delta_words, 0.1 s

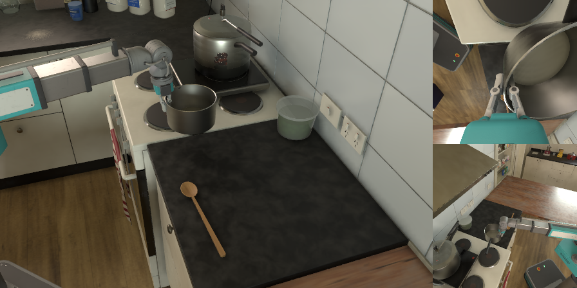R -158 799 1179, 6 100 1, 94 -6 33, 3. Camera 952, 0 63 78, 100 -1 0

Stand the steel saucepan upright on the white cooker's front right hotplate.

R left 31 up 1 away 46 tipaway 1 ccw 1 close 3
